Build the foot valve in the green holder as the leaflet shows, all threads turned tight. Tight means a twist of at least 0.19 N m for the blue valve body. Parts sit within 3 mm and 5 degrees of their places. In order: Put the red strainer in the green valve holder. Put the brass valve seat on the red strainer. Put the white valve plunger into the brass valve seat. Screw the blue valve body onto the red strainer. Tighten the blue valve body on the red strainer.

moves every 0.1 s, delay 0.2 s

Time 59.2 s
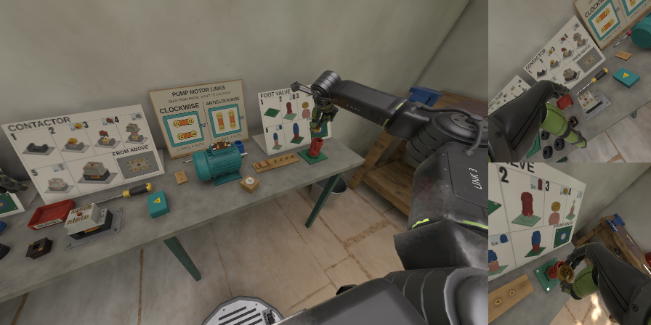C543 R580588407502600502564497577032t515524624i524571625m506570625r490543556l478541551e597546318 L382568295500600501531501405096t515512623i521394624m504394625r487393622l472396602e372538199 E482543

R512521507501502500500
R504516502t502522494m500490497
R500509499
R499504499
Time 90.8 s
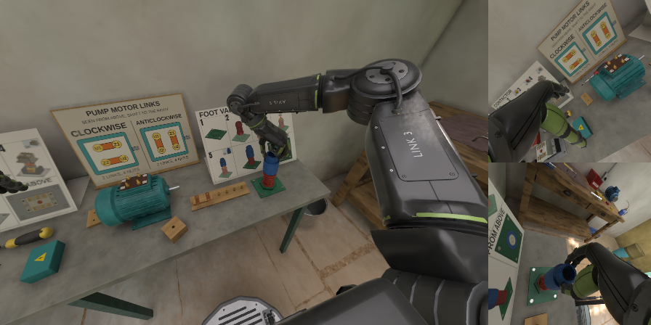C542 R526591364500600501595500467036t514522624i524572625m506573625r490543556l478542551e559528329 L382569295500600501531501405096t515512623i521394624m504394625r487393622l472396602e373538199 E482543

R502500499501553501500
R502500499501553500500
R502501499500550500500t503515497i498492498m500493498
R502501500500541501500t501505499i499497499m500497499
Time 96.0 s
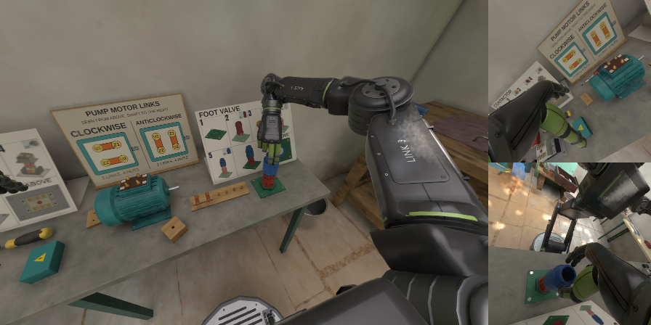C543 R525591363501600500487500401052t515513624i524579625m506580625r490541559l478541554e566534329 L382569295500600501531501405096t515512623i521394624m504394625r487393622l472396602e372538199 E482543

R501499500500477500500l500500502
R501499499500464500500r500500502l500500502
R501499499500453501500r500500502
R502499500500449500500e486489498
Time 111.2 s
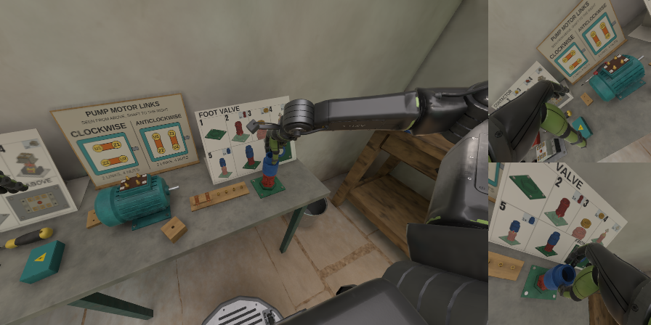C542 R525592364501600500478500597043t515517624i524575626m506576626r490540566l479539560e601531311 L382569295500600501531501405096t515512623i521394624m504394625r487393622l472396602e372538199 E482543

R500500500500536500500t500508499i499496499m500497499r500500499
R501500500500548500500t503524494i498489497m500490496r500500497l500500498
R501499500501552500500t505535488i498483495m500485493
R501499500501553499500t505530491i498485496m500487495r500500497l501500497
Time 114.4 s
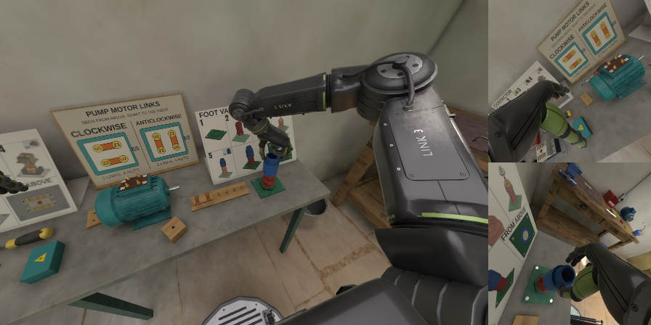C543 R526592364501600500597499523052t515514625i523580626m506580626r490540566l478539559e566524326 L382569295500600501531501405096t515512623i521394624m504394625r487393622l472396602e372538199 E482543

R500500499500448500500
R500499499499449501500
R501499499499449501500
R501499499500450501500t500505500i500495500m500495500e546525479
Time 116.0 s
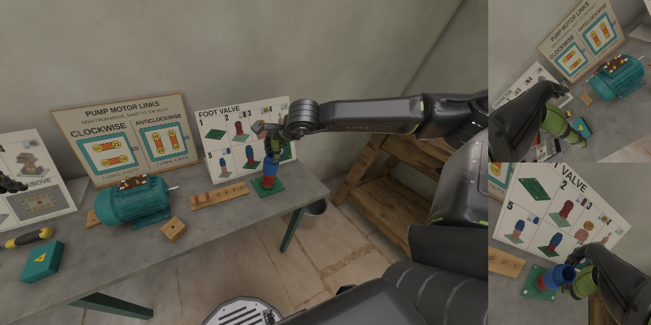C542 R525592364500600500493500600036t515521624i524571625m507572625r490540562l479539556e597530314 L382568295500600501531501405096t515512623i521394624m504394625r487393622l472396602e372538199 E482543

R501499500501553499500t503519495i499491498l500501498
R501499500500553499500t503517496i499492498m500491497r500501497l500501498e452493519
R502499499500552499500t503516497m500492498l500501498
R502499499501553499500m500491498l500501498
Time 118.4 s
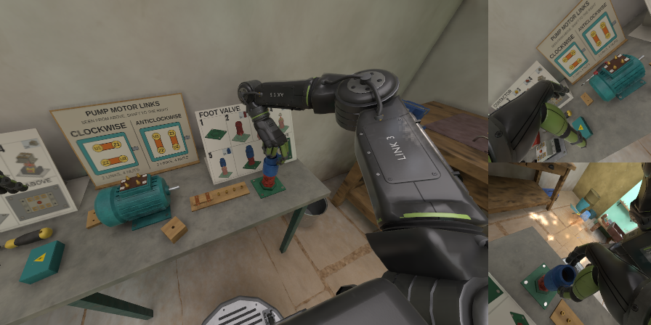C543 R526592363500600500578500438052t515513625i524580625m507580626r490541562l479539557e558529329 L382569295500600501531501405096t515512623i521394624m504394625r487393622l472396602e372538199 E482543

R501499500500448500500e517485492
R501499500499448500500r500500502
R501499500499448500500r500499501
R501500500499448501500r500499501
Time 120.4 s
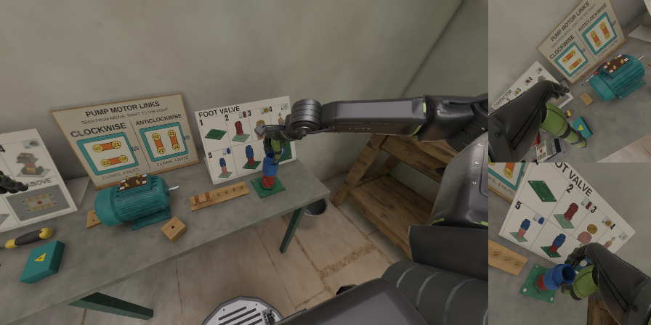C542 R525592364500600500476500597035t515522624i524572625m505572625r490540563l479539557e602532311 L382569295500600501531501405096t515512623i521394624m504394625r487393622l472396602e372538199 E482543

R500499500501543499500i496478493r500500497l500500498
R501499500501534499500
R502499500500529500500t507543482r500501498l500501498
R502499500500528500500
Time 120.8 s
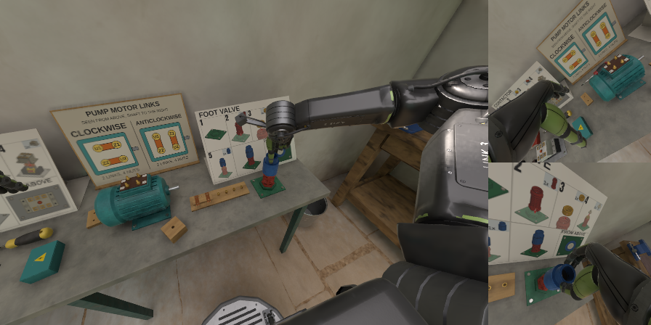C542 R526592364500600500536500593034t514522624i526571625m506572625r490540560l479540554e588526319 L382569295500600501531501405096t515512623i521394624m504394625r487393622l472396602e372538199 E482543

R502499499501527499500
R501499499501527499500r499501499l500501498
R501499499500527499500
R501499500500527500500
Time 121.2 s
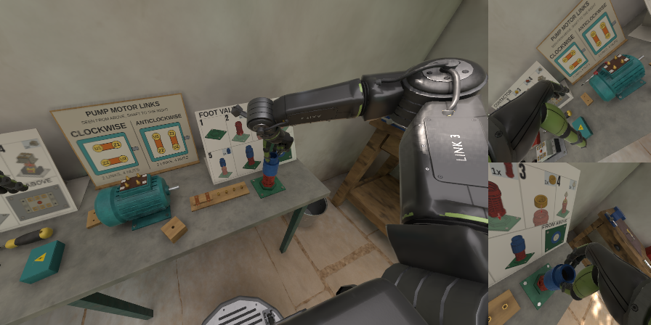C542 R526592364500600500575500566035t514522624i525571625m506572625r490541558l479541552e575525324 L382569295500600501531501405096t515512623i521394624m504394625r487393622l472396602e372538199 E482543

R502499500501527500500i496478493r500501499
R502499499501528499500e481501505
R502499499500528499500t511543481r500501499e479494502
R502499499500526500500
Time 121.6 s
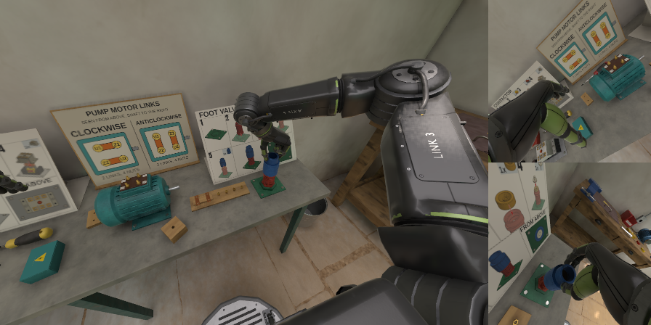C543 R526592364500600500596500530034t510522624i525570625m506572625r490542556l478541551e567526327 L382569295500600501531501405096t515512623i521394624m504394625r487393622l472396602e372538199 E482543

R502499499500520500500t515543481
R502499499500513500500
R502499499500495500500t517543481r500501500
hold
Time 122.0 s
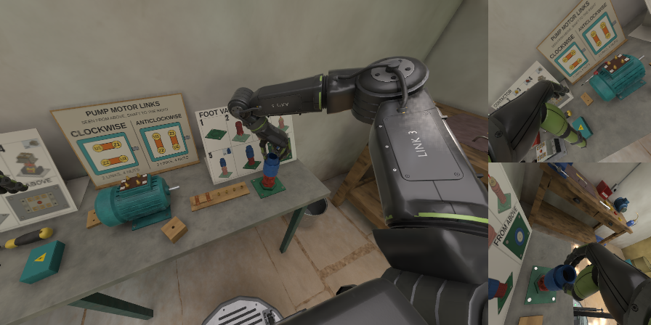C543 R526592364500600500600500497034t508522624i525570625m507572625r490542556l478541551e562526327 L382569295500600501531501405096t515512623i521394624m504394625r487393622l472396602e372538199 E482543

hold
Rt516544481i495478493
hold
Rt510526493i497488497m499486496
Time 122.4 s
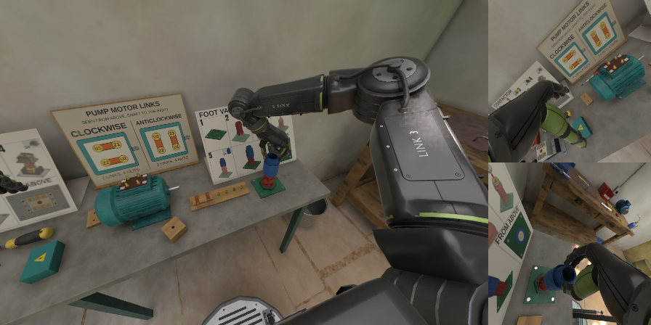C543 R526592364500600500600500504034t510522624i524570625m507572625r490543556l478541551e564526327 L382569295500600501531501405096t515512623i521394624m504394625r487393622l472396602e372538199 E482543

Rt501503500i501498500m500498500
Rt500498500i501501500m500502500
Rt501497500i501504500m500504500
Rt502491499i500509499m500509499r500499502l500499501
Rt504487499i499515499m500512499r500498503l500499503
Rt504491500i498509500m500507500r500497504l501498506
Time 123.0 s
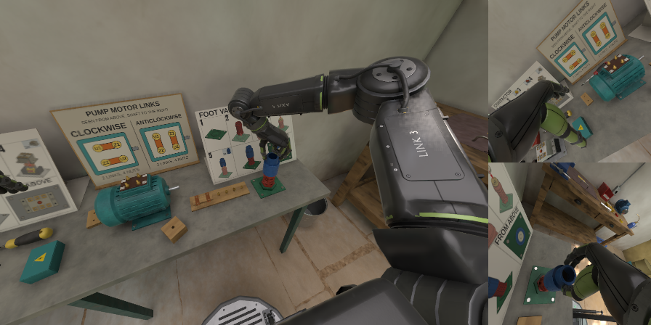C543 R526592364500600500600500503042t510518624i526573625m506575626r490543556l478541551e563526327 L382569295500600501531501405096t515512623i521394624m504394625r487393622l472396602e372538199 E482543

Rt503497500m500502500r500499506
R501496500t502493500i499507500m500507500r500499505
R501488500t501494500i500507500r500500504l500500503
R504478498500498501500m500506500l500500502
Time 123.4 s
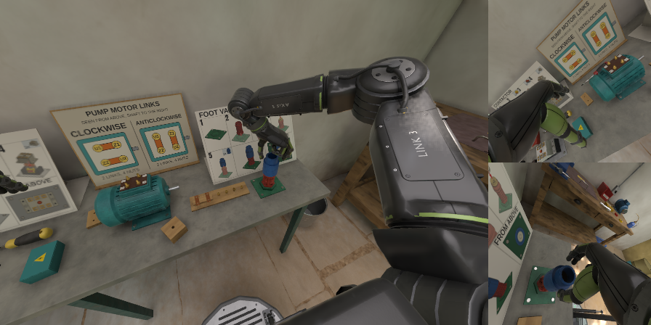C543 R526592364501600500600499503062t514508624i524585625m507584625r490540561l479539556e563526327 L382569295500600501531501405096t515512623i521394624m504394625r487393622l472396602e372538199 E482543

R511470494500494501500r500500502l500500502e512478488
R521467490500490500500e522472481
R532471485500487500500e536479479
R538478482500486500500
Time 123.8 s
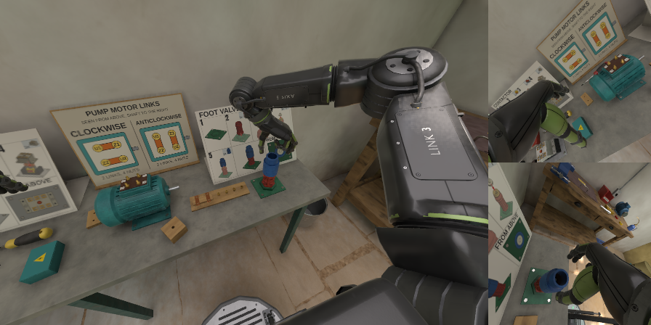C543 R529582362500600500600500509075t515502624i524591625m507591625r490540566l478539559e569517322 L382569295500600501531501405096t515512623i521394624m504394625r487393622l472396602e372538198 E482543

R539486483500487500500
R535491485500488500500
R528494487500491500500
R520496490500495500500
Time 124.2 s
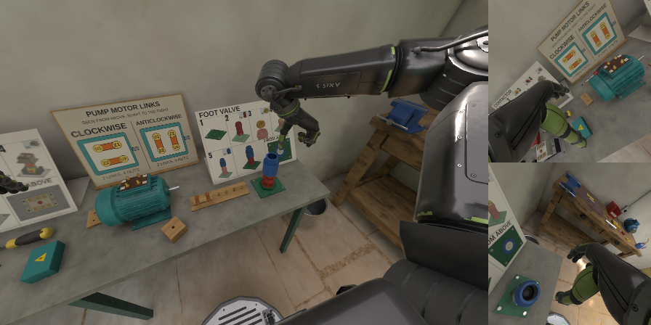C542 R542574356500600500596500527075t515502624i524591625m507591625r490540566l478539559e584515315 L382569295500600501531501405096t515512623i521394624m504394625r487393622l472396602e372538199 E482543

R513497494499498499500
R507498497499499499500
R504499498500499500500
hold
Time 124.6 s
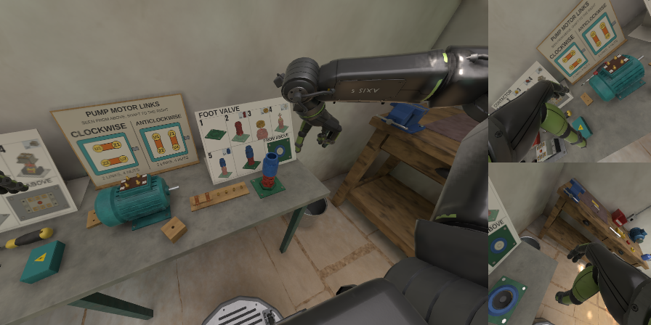C542 R552573352500600500593500537075t515502624i524591625m507591625r490540566l478539559e596517309 L382569295500600501531501405096t515512623i521394624m504394625r487393622l472396602e372538199 E482543

hold
R501499499
hold
hold
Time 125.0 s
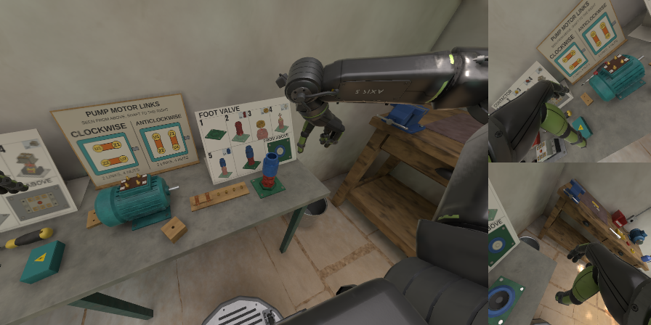C542 R553573352500600500593500537075t515502624i524591625m507591625r490540566l478539559e596518308 L382569295500600501531501405096t515512623i521394624m504394625r487393622l472396602e372538199 E482543

hold
hold
hold
hold
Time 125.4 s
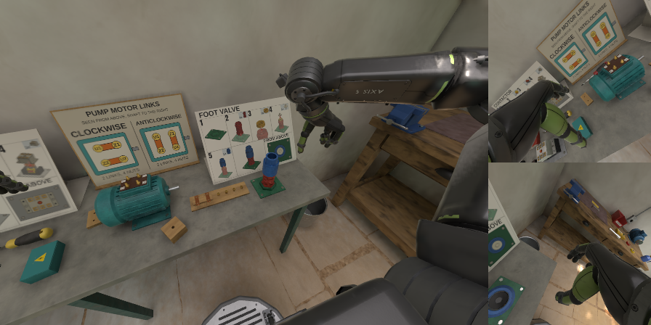C542 R553573351500600500593500537075t515502624i524591625m507591625r490540566l478539559e596518308 L382569295500600501531501405096t515512623i521394624m504394625r487393622l472396602e372538199 E482543

hold
hold
hold
hold
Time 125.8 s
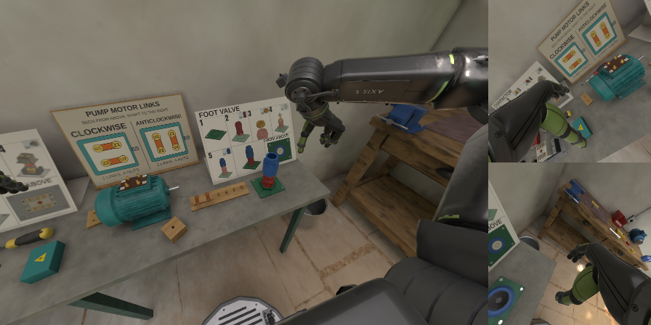C542 R553573351500600500593500537075t515502624i524591625m507591625r490540566l478539559e596518308 L382569295500600501531501405096t515512623i521394624m504394625r487393622l472396602e372538199 E482543

done
